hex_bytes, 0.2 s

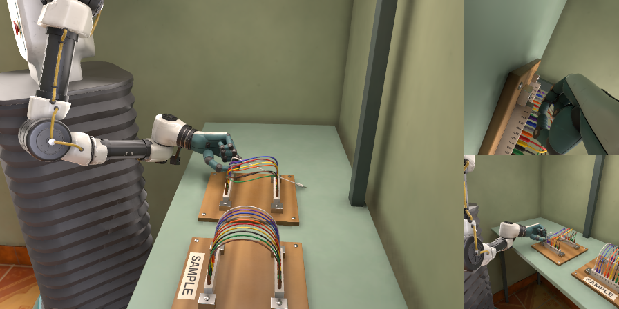R -3 470 874, 47 31 -83, 87 0 49, 0, tips 16 38 105, 19 52 108, 7 45 62, -10 44 56, -22 42 51. Base. Camera 513, 0 44 90, 100 1 0

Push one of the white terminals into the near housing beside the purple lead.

8417FE80C80084D7FEFFF800800800800800800800800800800800800800800800800800800
